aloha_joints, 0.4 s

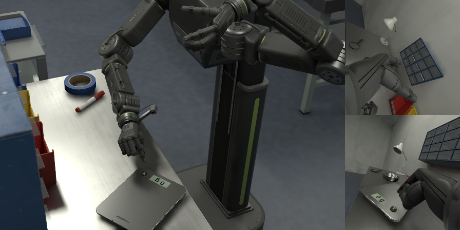R joints 52 -4 -83 78 30 -12 47, 417 313 73, -7 73 -68, 53 61 59, 0, tips 18 37 68, 15 40 105, 5 36 63, -8 33 56, -18 32 50. L joints 83 119 -27 136 -90 65 -36, 339 385 518, 91 -42 -8, -37 -87 32, 81, tips 13 10 103, 18 -89 104, 3 -89 105, -11 -90 102, -24 -88 86. Torso joints 695. Camera 890 1387 1104, -37 -71 -60, -90 44 3
[1.442, 2.081, -0.463, 2.373, -1.574, 1.128, -0.623, 1.00, 0.013, 0.010, 0.103, 0.018, -0.089, 0.104, 0.003, -0.089, 0.105, -0.011, -0.090, 0.102, -0.024, -0.088, 0.086, 0.900, -0.066, -1.444, 1.359, 0.523, -0.209, 0.816, 0.00, 0.018, 0.037, 0.068, 0.015, 0.040, 0.105, 0.005, 0.036, 0.063, -0.008, 0.033, 0.056, -0.018, 0.032, 0.050, 0.695]

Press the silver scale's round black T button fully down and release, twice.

[1.442, 2.081, -0.462, 2.373, -1.574, 1.128, -0.623, 1.00, 0.013, 0.010, 0.103, 0.018, -0.089, 0.104, 0.003, -0.089, 0.105, -0.011, -0.090, 0.102, -0.024, -0.088, 0.086, 0.849, -0.085, -1.480, 1.259, 0.507, -0.111, 0.789, 0.00, 0.018, 0.037, 0.068, 0.015, 0.040, 0.105, 0.005, 0.036, 0.063, -0.008, 0.033, 0.056, -0.018, 0.032, 0.050, 0.695]
